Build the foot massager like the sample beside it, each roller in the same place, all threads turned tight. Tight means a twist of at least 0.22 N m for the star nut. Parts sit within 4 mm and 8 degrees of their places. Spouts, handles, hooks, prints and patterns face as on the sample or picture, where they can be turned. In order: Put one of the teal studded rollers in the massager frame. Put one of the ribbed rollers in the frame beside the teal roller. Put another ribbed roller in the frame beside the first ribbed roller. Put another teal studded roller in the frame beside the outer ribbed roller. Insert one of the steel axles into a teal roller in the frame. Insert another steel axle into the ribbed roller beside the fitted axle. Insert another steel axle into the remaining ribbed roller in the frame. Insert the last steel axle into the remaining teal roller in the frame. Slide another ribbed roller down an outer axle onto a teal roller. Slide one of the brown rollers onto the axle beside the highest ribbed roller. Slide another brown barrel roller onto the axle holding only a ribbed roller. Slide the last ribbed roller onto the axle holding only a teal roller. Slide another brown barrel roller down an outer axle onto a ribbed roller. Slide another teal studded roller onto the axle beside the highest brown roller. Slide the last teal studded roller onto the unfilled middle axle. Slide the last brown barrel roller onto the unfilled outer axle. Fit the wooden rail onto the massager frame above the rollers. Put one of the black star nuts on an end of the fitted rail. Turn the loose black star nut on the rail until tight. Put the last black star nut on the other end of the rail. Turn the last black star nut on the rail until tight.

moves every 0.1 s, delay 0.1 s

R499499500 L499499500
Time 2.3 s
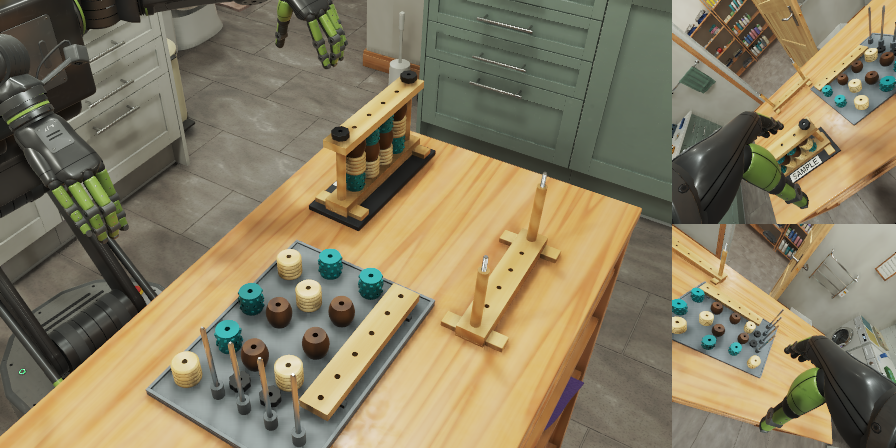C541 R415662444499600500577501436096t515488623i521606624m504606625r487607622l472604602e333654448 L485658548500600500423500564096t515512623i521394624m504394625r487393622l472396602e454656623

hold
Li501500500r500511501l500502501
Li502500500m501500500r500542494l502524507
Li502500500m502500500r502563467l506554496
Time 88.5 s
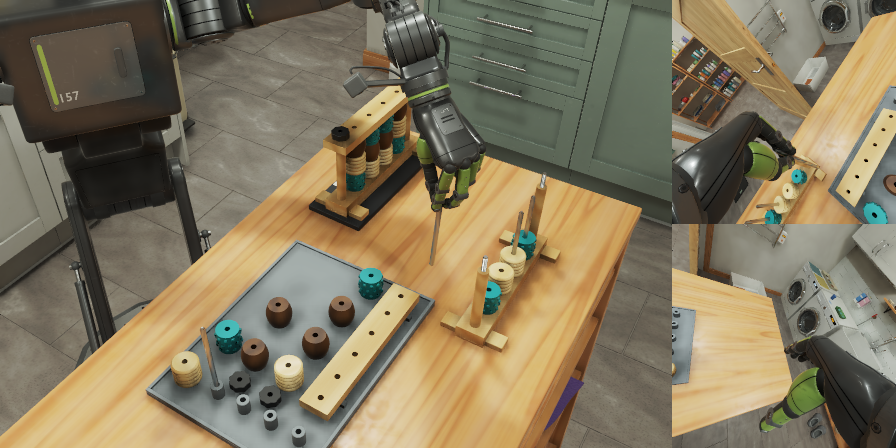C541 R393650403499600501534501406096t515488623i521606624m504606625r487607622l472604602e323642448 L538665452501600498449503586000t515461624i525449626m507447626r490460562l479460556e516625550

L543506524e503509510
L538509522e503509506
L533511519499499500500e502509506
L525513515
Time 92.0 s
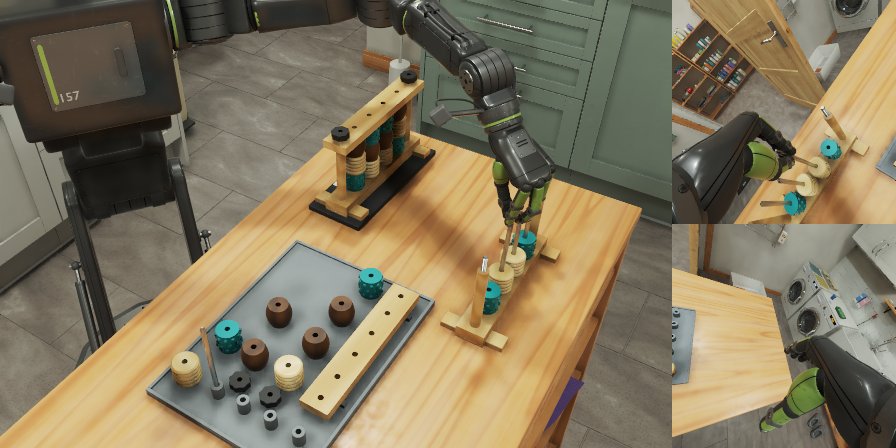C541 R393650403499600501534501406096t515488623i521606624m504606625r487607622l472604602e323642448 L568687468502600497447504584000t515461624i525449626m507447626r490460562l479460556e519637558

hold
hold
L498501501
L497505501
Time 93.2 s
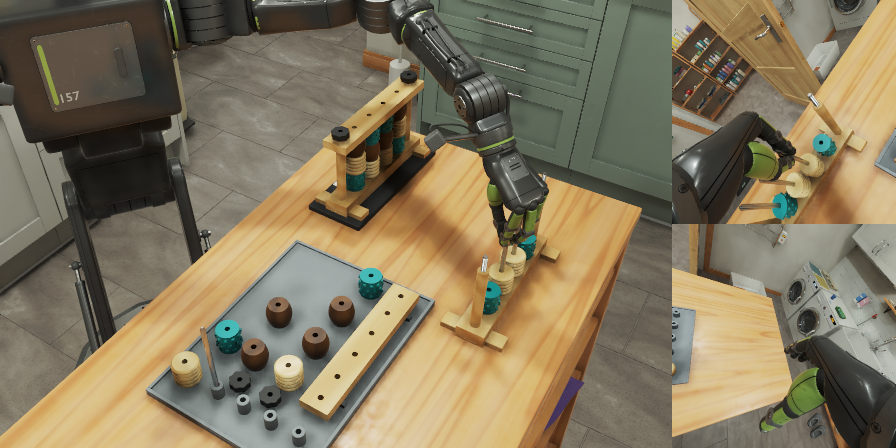C541 R393650403499600501534501406096t515488623i521606624m504606625r487607622l472604602e323642448 L567698467504600497447504585000t515461624i525449626m507447626r490460562l479460556e519639557

hold
hold
hold
L498498501500499500500t500498499i499500499m499501498r500499500
Lt500504500i501494500m500495499r500500501l500500501
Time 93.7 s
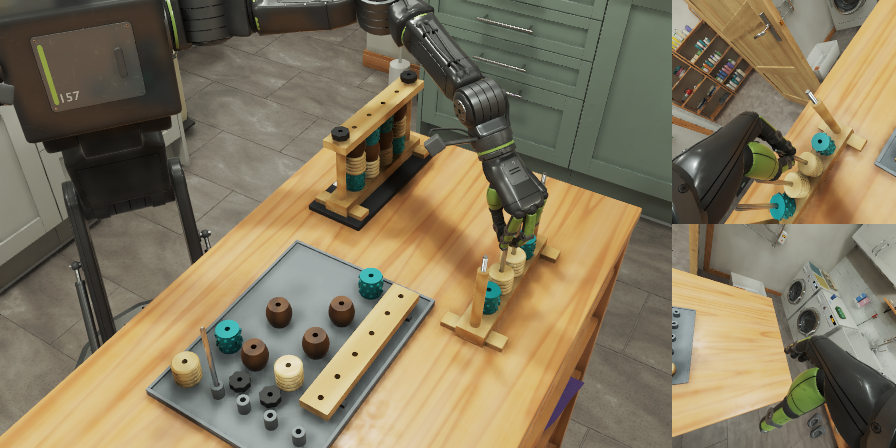C541 R393650403499600501534501406096t515488623i521606624m504606625r487607622l472604602e323642448 L567700467504600497447504585000t515461624i524449626m507447626r490460562l479460556e519639557

Lt500511500i501486500m500488500r500500502l500500502
L499497501t500512500i500483500m500489500r500501503l500501502
L499494501i500487499m500490500r500500502l500500502
L499490501i499493499r500500502
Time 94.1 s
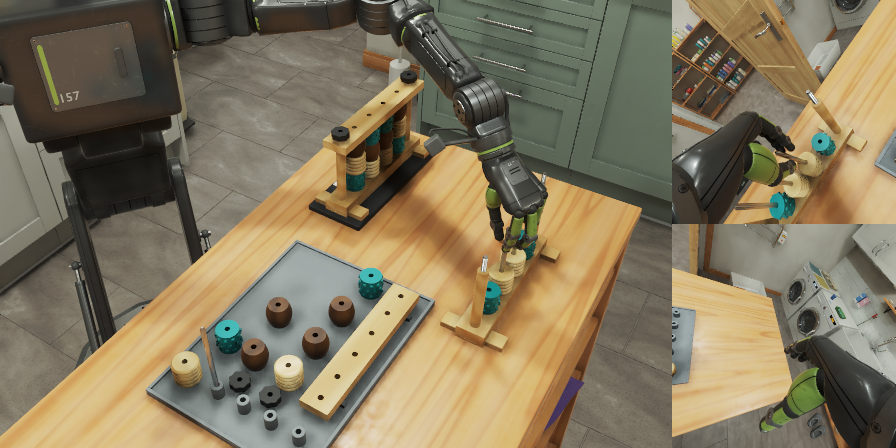C541 R393650403499600501534501406096t515488623i521606624m504606625r487607622l472604602e323642448 L567699467504600497447504584017t515470624i525439626m506437625r490460564l478461558e519639557

L498482501
L497475500
L491472497
L484473494500501500500
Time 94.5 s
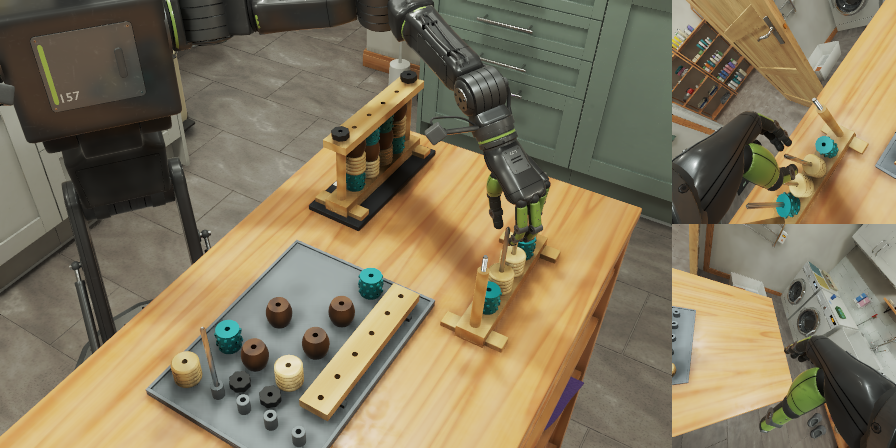C541 R393650403499600501534501406096t515488623i521606624m504606625r487607622l472604602e323642448 L567692467504600497447504584028t515475624i524432625m506432625r490460566l478461559e519637558

L472476488e498488497
L461479484
L454483481501501500500
L451488480
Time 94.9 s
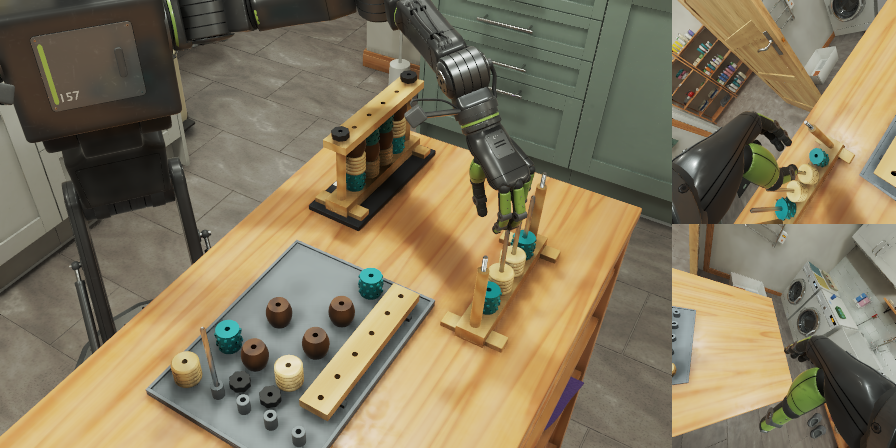C541 R393650403499600501534501406096t515488623i521606624m504606625r487607622l472604602e323642448 L556683462504600497447505585028t515475624i524432625m506432625r490460566l478461559e518633557

L450491479
L450493479500501501500e495488481
L449494479500502501500e493485478
L449496479
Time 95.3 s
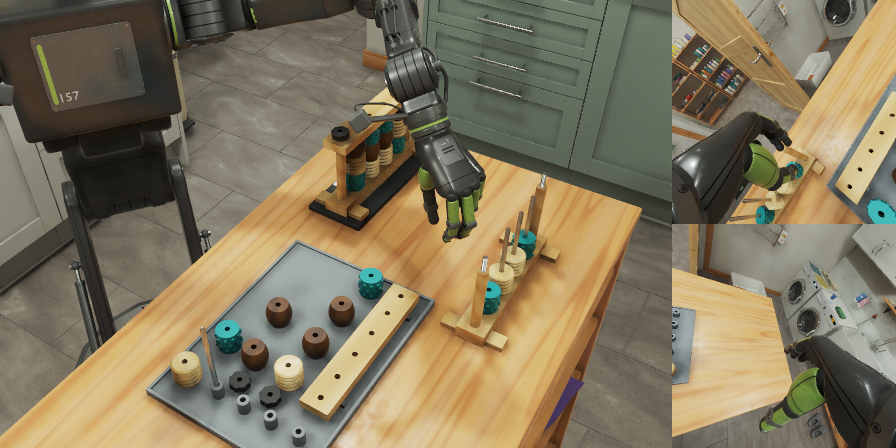C541 R393650402499600501534501406096t515488623i521606624m504606625r487607622l472604602e324642448 L536679453503600498449504586028t515475624i524432625m506432625r490460566l478461559e517629552

L449497480501501500500
L449499480
L449500479500501501500
L449500480500502501500e485490468
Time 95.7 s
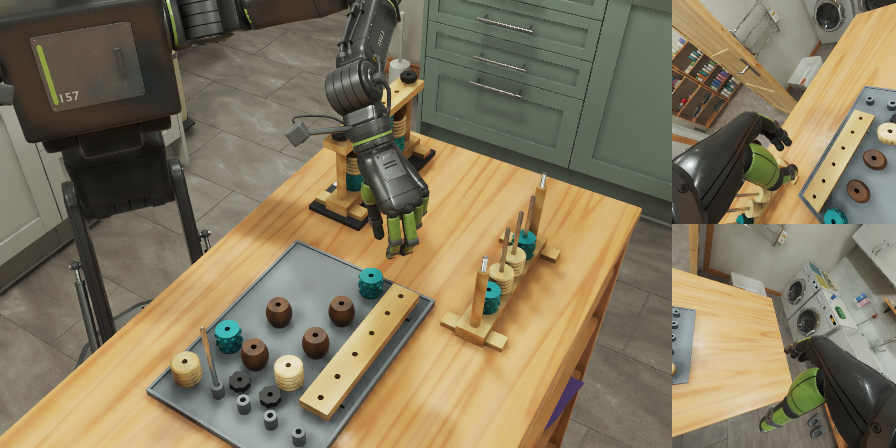C541 R393650403499600501534501406096t515488623i521606624m504606625r487607622l472604602e324642448 L515679444503600499450503586028t515475624i524432625m506432625r490460566l478461559e514625542

L449501480e482489466
L449502480500501500500e481492466
L449503481501501501500e479495465
L449504481501502501500e477496466
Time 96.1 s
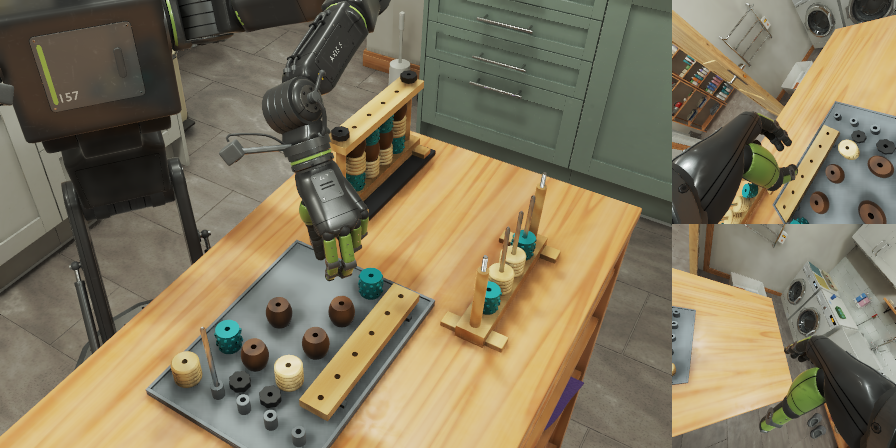C541 R393650403499600501535501406096t515488623i521606624m504606625r487607622l472604602e324642448 L493680434502600499452502587028t515475624i524432625m506432625r490460566l478461559e507621528

L449504481e474497466
L450506482e472500466
L452506483500501500500e472502468
L455506484e472503471
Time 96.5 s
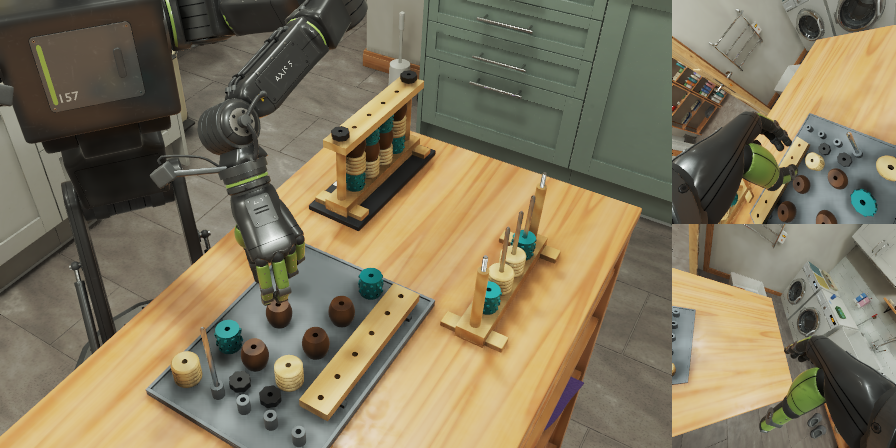C541 R392650402499600501534501406096t515488623i521606624m504606625r487607622l472604602e324642448 L472682425501600500453501588028t515475624i524432625m506432625r490460566l478461559e496619514

L463505486e475504476
L471505490e479504482
L481503494
L489502498
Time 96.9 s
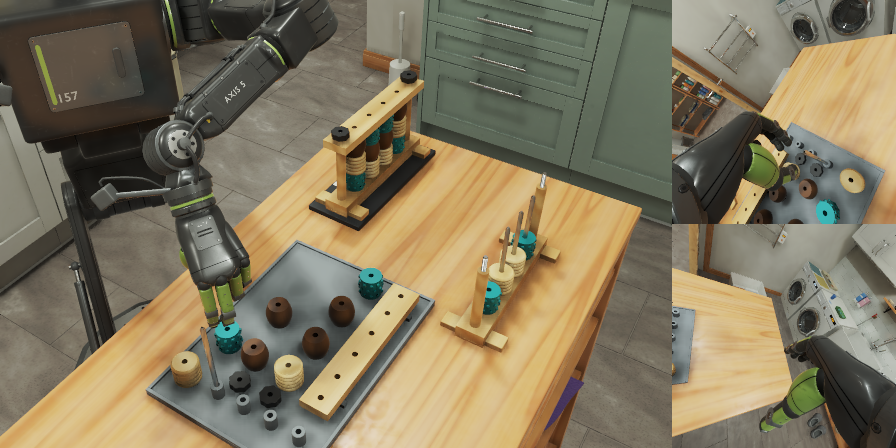C541 R392650402499600501534501406096t515488623i521606624m504606625r487607622l472604602e323642448 L454685418502600500454500589028t515475624i524432625m506432625r490460566l478461559e484620502

L496499500
L499499501
hold
hold
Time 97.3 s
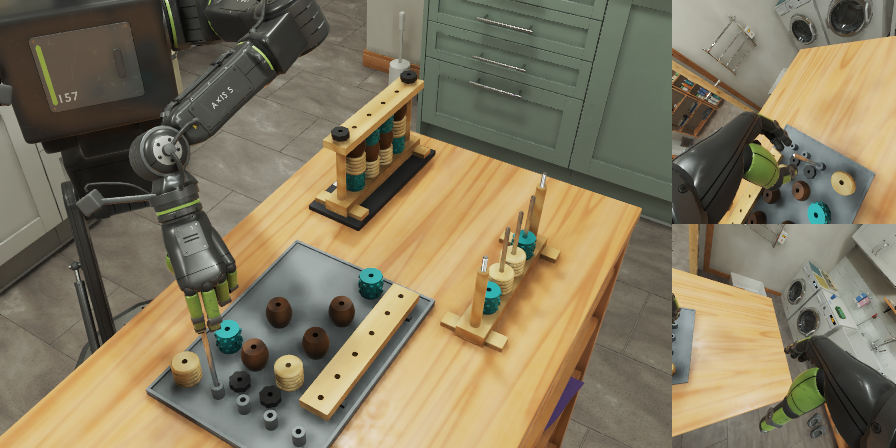C541 R392650402499600501534501406096t515488623i521606624m504606625r487607622l472604602e323642448 L452686418501600500454501589028t515475624i524432625m506432625r490460566l478461559e484620502

hold
hold
L502499502
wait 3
L500502501
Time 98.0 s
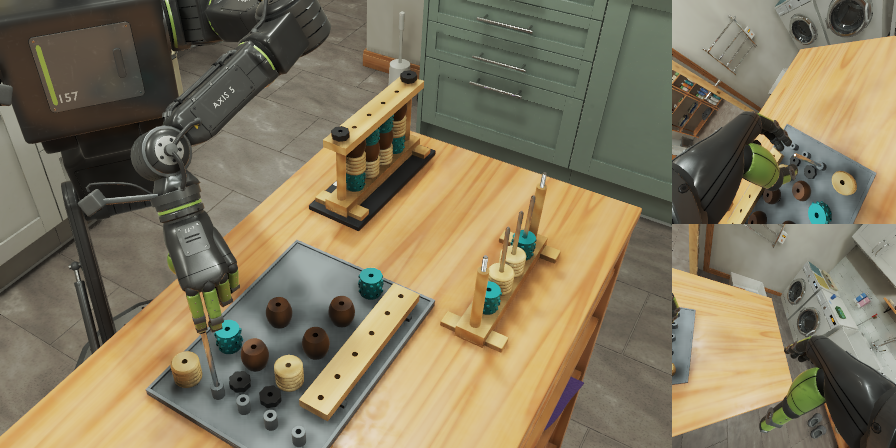C541 R392650402499600501534501406096t515488623i521606624m504606625r487607622l472604602e323642448 L453686418501600500454501589028t515475624i524432625m506432625r490460566l478461559e484621502

L500506501500500501500
L499512501
L499517501
L499520501
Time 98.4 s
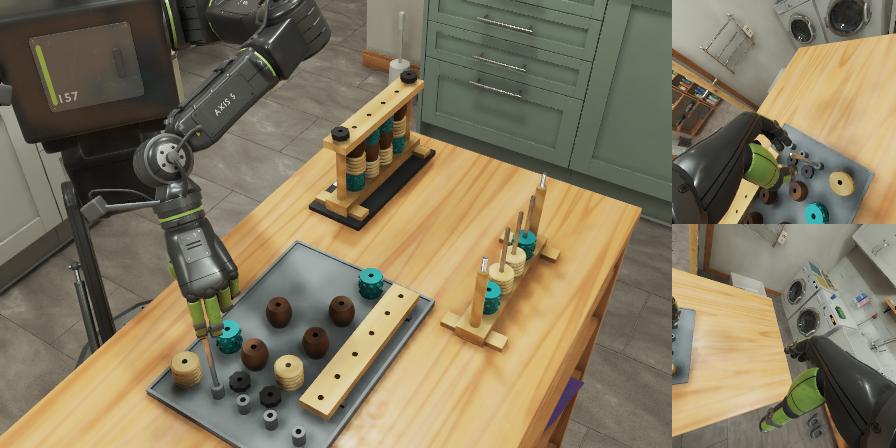C541 R392650402499600501534501406096t515488623i521606624m504606625r487607622l472604602e323642448 L452690417500600500454500589028t515475624i524432625m506432625r490460566l478461559e484622501

L500519501
L500515501e497506496
L500508502
L500502502
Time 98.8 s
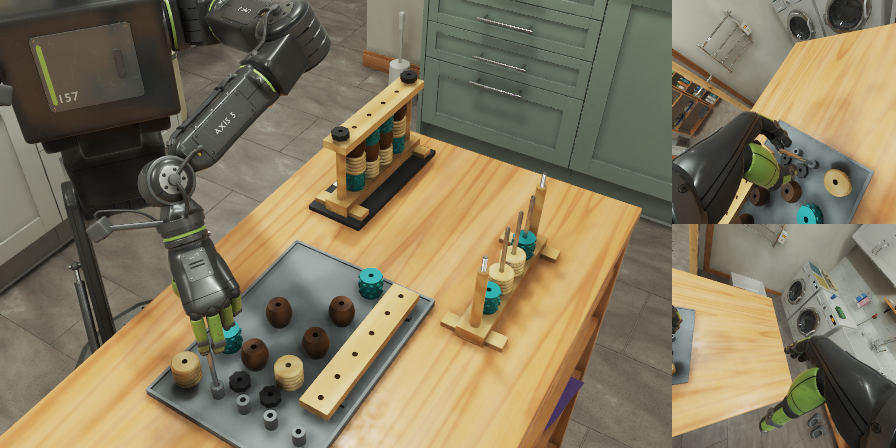C541 R392650402499600501535501406096t515488623i521606624m504606625r487607622l472604602e323642448 L452698417501600500454500589028t515475624i524432625m506432625r490460566l478461559e484626500

hold
hold
L501499501499499500500t500494500i500505500m500505500
hold
Li500505500m500505500
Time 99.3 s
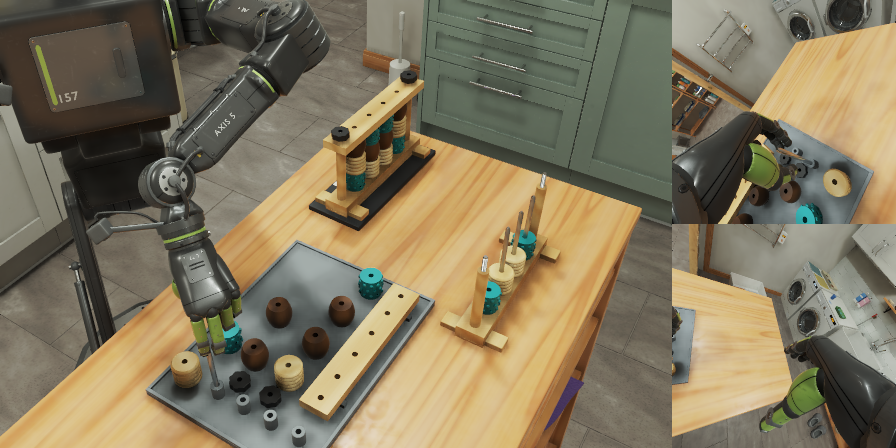C541 R392650402499600501534501406096t515488623i521606624m504606625r487607622l472604602e323642448 L452698417501600500453500588026t515474624i524433625m506433625r490460566l478461559e484626500

Lt500496500i500505500m500505500
Lt500496500i500505500m500505500
Lt500496500i500505500m500505500
Lt500495500i500505500m500505500
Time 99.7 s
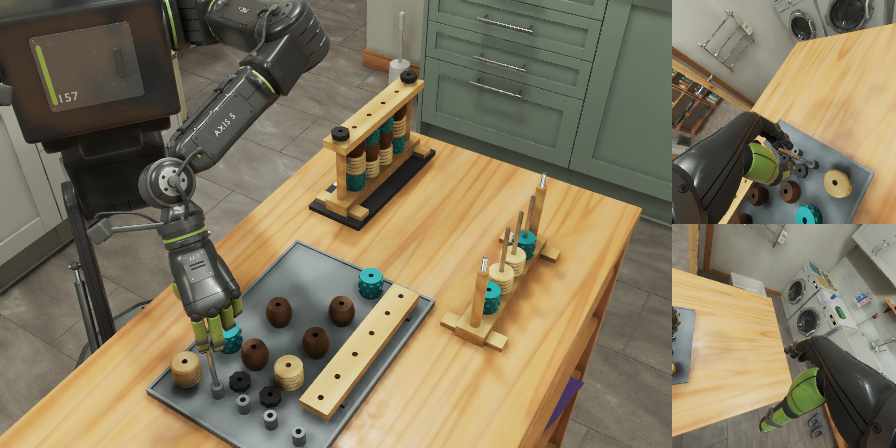C541 R392650402499600501534501406096t515488623i521606624m504606625r487607622l472604602e323642448 L452698417501600499453501588012t515467624i524440626m506440625r490460566l478461559e484626500

Lt500495500i500505500m500505500
Lt500495500i500506500m500505500
Lt500495500i500505500m500505500
Lt500497499i500502499m500501499
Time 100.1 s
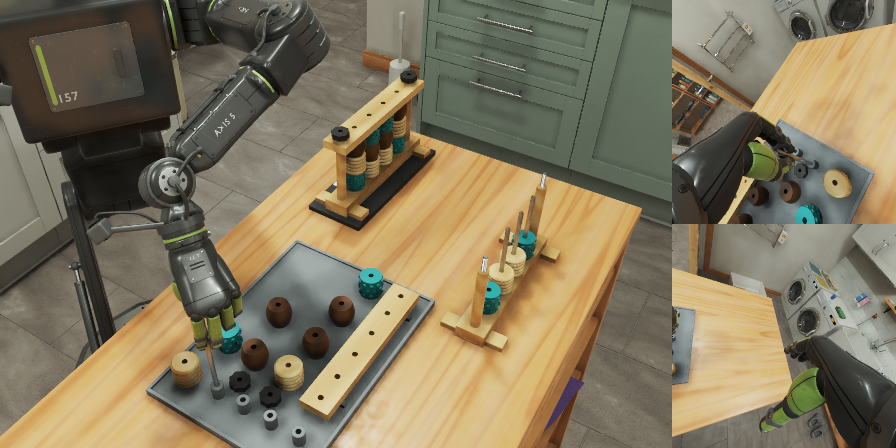C541 R392650402499600501534501406096t515488623i521606624m504606625r487607622l472604602e323642448 L452698417501600499453501588001t515462625i524446626m507446626r490460566l478461559e484626500

Li499501499r500500498l501500499
Lm500501499r500500497l501500498
Lt500496499i499503499m500503499
Lr500499498l500500498
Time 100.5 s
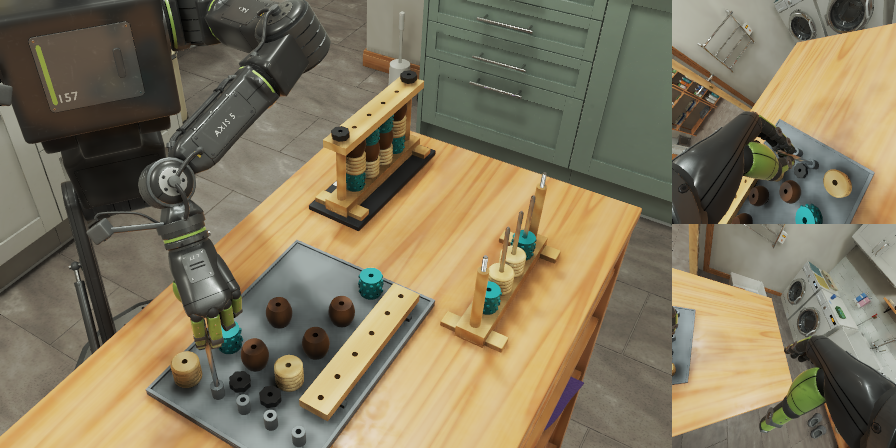C541 R392650402499600501534501406096t515488623i521606624m504606625r487607622l472604602e323642448 L452698417501600500453501588000t515461624i524446626m507446625r490460564l479461558e484626500

hold
L500495501
L500490501500501500500
L500481501
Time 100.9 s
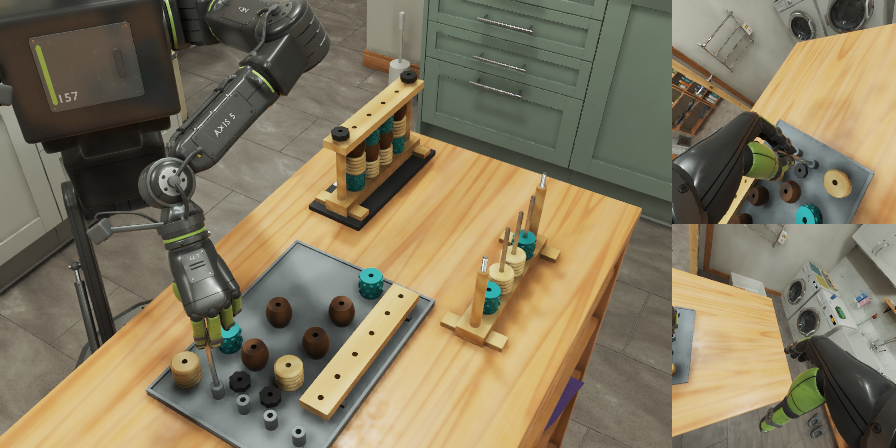C541 R392650402499600501534501406096t515488623i521606624m504606625r487607622l472604602e323642448 L452697417501600500453501588000t515461625i524447625m507447625r490459563l479461557e484626500

L501475502
L506472505
L513472509
L524472514
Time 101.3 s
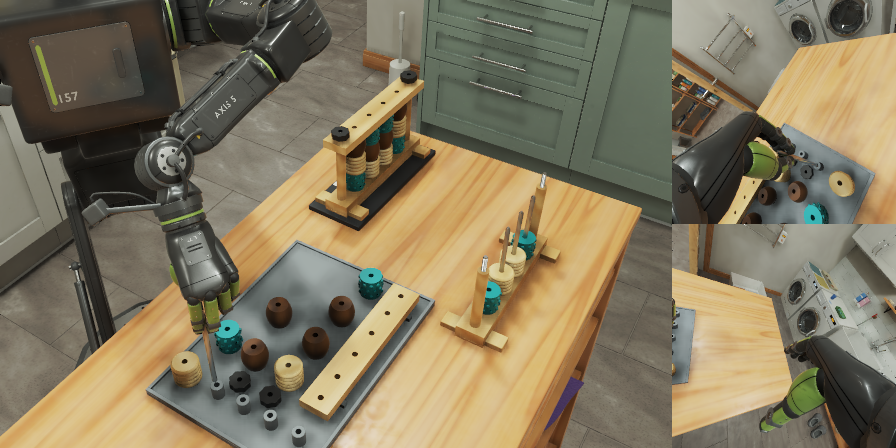C541 R392650402499600501534501406096t515488623i521606624m504606625r487607622l472604602e323642448 L453688418501600499454501589000t515461625i524447625m507447625r490459563l479461556e485622502

L534473518500499500500e521487524
L541475521e524489528
L544477522500499500500e526494531
L546480523500499500500e526498532
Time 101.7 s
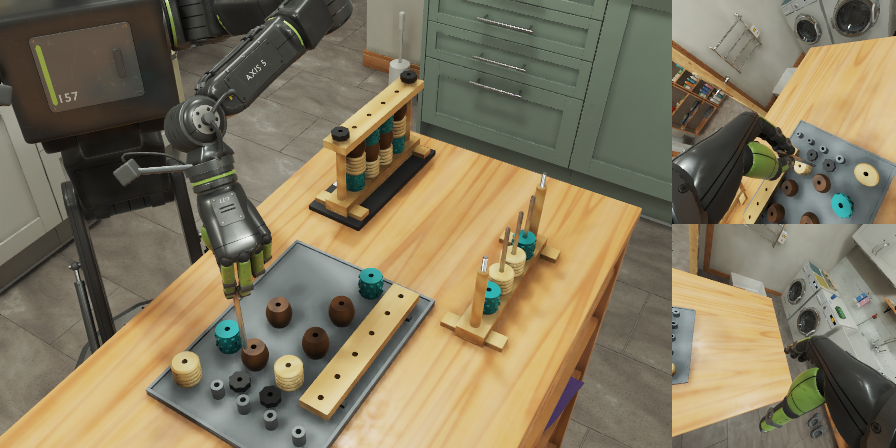C541 R392650402499600501534501406096t515488623i521606624m504606625r487607622l472604602e323642448 L469676426501600499453501588000t515461625i524447625m507447625r490459563l479461556e497616516

L547482523500499500500e524500533
L548485522500498500500e522502533
L548487521e520505531
L548487520499499499500e517505530
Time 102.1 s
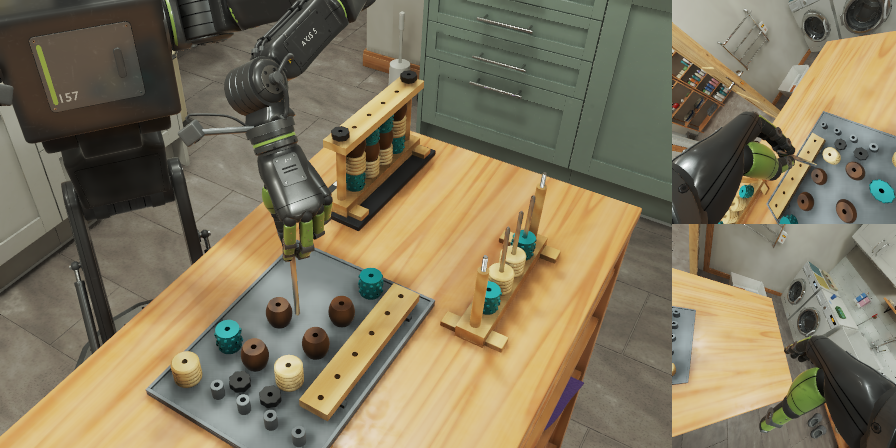C541 R392650402499600501534501406096t515488623i521606624m504606625r487607622l472604602e323642448 L486670434500600499451501587000t515461625i524447625m507447625r490459563l479461556e505616528

L549489520499499499500
L550491520
L550493519500498500500
L550495518
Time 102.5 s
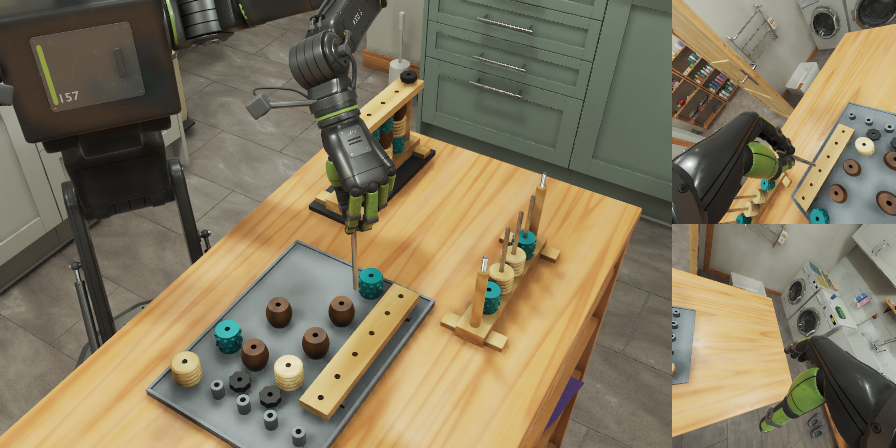C541 R393650403499600501534501406096t515488623i521606624m504606625r487607622l472604602e323642448 L508666443501600498450502587000t515461625i524447625m507447625r490459563l479461556e512620541

L550497518499498499500e507507518
L550499517
L550500516
L548503514500499500500
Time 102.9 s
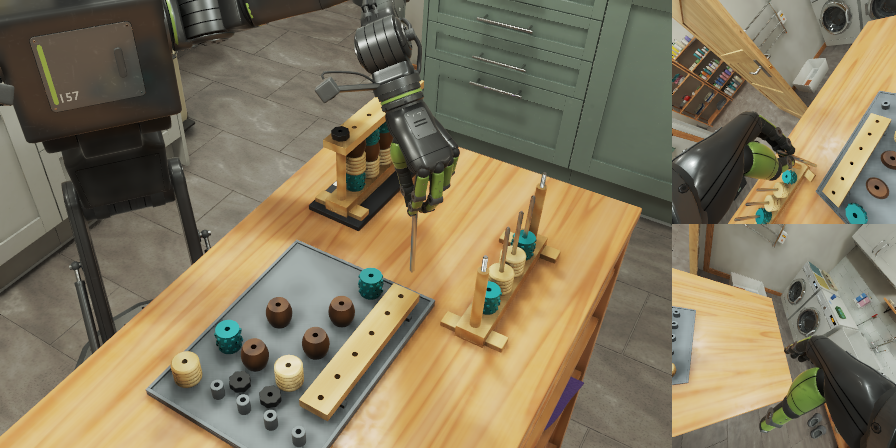C541 R393650403499600501534501406096t515488623i521606624m504606625r487607622l472604602e324642448 L530665450502600497448503585000t515461625i524447625m507447625r490459563l479461556e515624549

L546506512
L541509510499499499500
L535512509e501505498
L527512507e500503496
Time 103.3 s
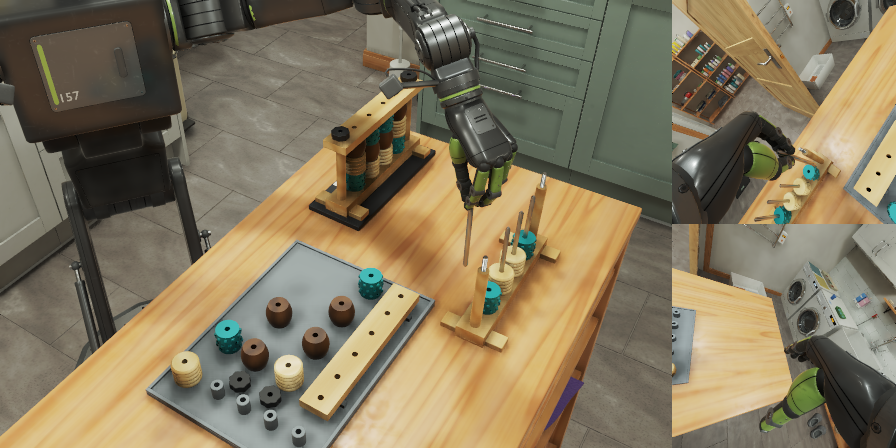C541 R393650403499600501534501406096t515488623i521606624m504606625r487607622l472604602e324642448 L550668456501600497447504585000t515461625i524447625m507447625r490459563l479461556e517629552

L519511504e500505494
L511511502
L505510502
L502506501
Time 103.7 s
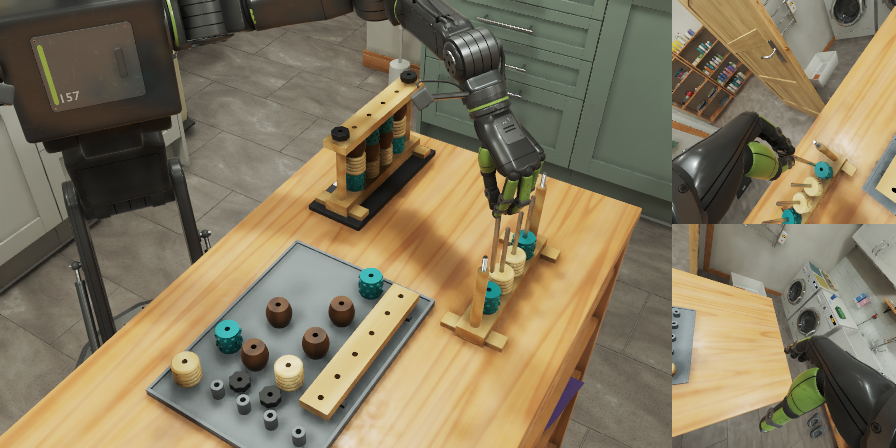C541 R393650403499600501534501406096t515488623i521606624m504606625r487607622l472604602e323642448 L560675457502600496447504585000t515461625i524447625m507447625r490459563l479461556e517631550

L499504501
L498502501
L498501501
hold
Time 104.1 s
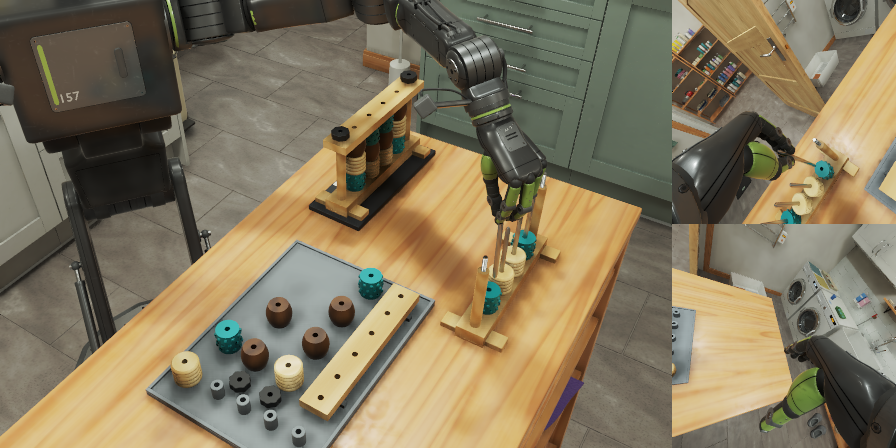C541 R393650403499600501534501406096t515488623i521606624m504606625r487607622l472604602e323642448 L561677458502600496447504585000t515461625i524447625m507447625r490459563l479461556e517632551

hold
hold
hold
hold
